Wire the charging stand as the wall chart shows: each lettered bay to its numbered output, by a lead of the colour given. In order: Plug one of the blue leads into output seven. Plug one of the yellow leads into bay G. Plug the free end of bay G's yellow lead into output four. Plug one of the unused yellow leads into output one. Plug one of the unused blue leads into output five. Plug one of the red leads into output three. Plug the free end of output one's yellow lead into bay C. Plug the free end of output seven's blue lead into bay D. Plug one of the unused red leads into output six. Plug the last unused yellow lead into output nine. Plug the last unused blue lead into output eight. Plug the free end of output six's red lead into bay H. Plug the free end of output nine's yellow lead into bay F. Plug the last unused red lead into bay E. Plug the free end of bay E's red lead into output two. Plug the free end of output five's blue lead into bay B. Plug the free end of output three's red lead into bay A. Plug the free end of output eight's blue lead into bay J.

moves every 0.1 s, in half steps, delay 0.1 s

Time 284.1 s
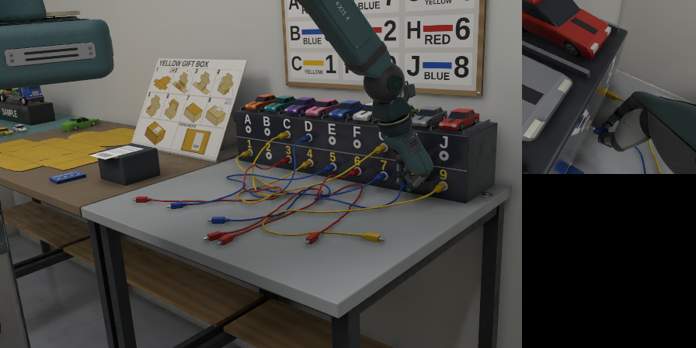C516 R569593535489580560557554438000t514537625i517559627m507545562e498473497

R505498506t503516494i501483494
R505498506500504503500t505518493i502480493
R502498504t508520492i503478491
Rt509522491i505475490
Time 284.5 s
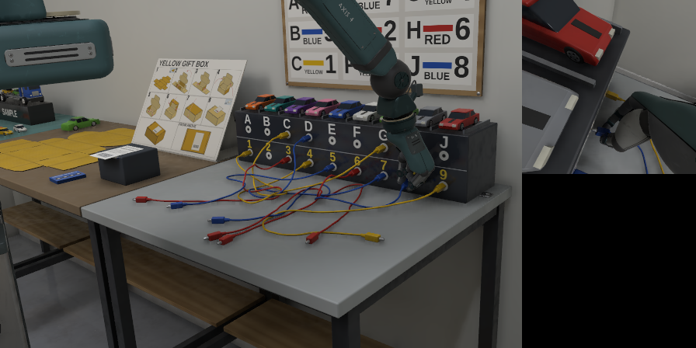C516 R570593536488579560549557434000t510538624i516559627m507545562e498476498

R502500501500500500500t509524490i504473488
R502500501t510526488i505471487
Rt510525489i505474488
R498500499t509521492i503478491
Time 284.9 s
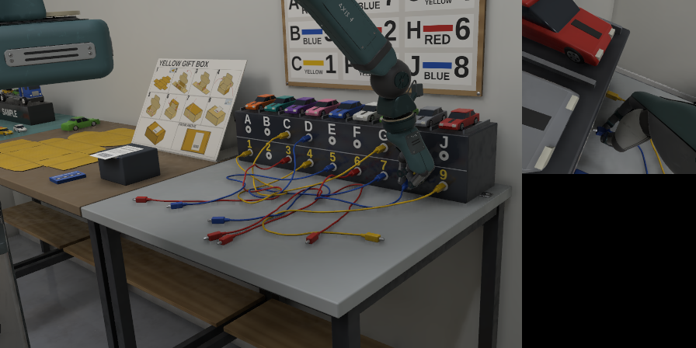C516 R570593536488579560549557434000t510540623i517556626m507545562e498476498

R495504497t510518493i502481492
R493504493t510514495i502485494
R493502493t508508498i501491497
R493498493t504507498i501492498
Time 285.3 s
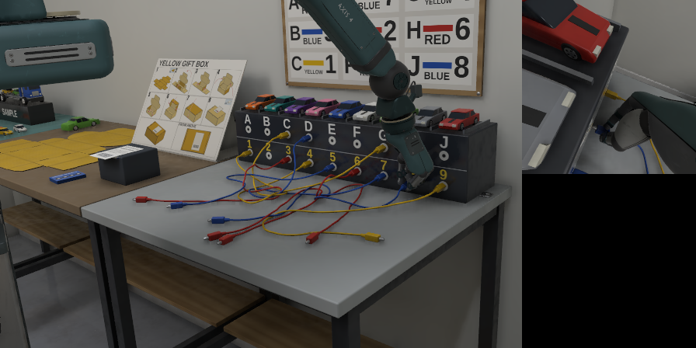C516 R569593536488579560549557434000t514540624i516557626m507545562e498475497

R493500493500502500500t501507498m500500501
R495500494
Rt499508497m499500502
hold
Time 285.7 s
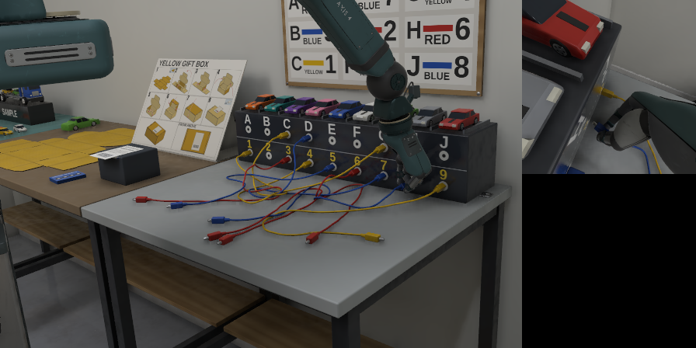C516 R568593534489579560549557434000t517538625i516558627m507545563e498473497

hold
hold
R501498498498490499500
R503498500496480495500
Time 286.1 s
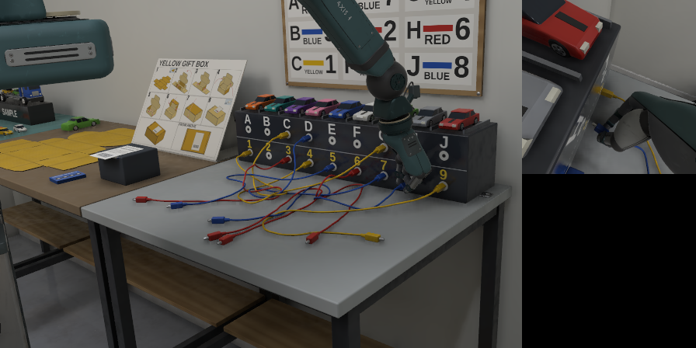C516 R568593534489579560549557434000t516537624i515559627m506545564e498473497

R503496500496474495500
R500496500496476495500
R500496500495476494500
R502496501497476493500t499509498m500500501
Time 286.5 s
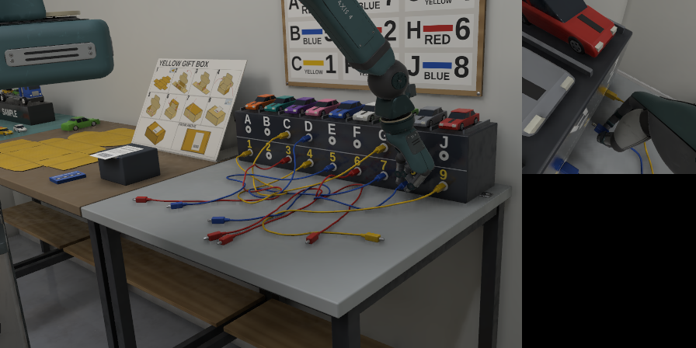C516 R568593534482581556560554441000t516537624i515559627m506545564e499473497

R502496501498484496500
hold
hold
R500502500504508498500t501511496i502489496
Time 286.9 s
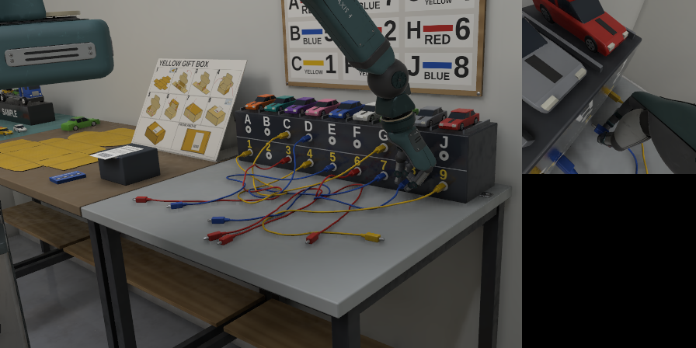C516 R568592534479583552568551447000t514537625i515559627m506545565e499472497

R498504499507516497500t501514495i503485495
R497504500508520496500t501515495i503484495m500500499
R497504500508518496500m500500498
R500502503504512498500
